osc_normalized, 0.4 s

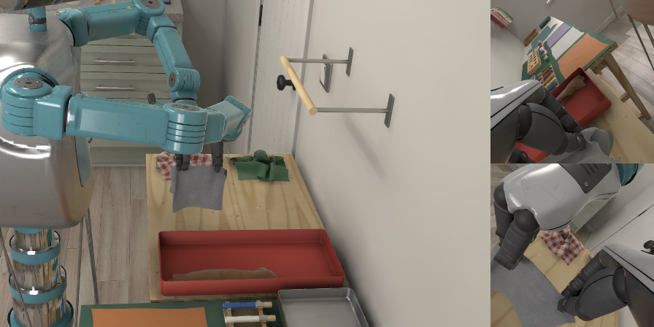R 466 73 175, 0 0 -100, -3 100 0, 0, tips 14 37 125, 17 51 126, 4 49 124. L 369 72 175, 0 0 -100, -3 100 0, 0, tips 12 -36 126, 17 -50 125, 3 -52 126. Base. Camera 241 -1516 1019, 17 87 -46, 99 -15 8

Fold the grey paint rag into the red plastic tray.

[0.000, 0.000, 0.000, 0.000, 0.000, 0.000, 1.00, 0.000, 0.000, 0.000, 0.000, 0.000, 0.000, 0.000, 0.000, 0.000, 0.000, 0.000, 0.000, 0.000, 0.000, 0.000, 1.00, 0.000, 0.000, 0.000, 0.000, 0.000, 0.000, 0.000, 0.000, 0.000, 0.000, 0.000, 0.000]
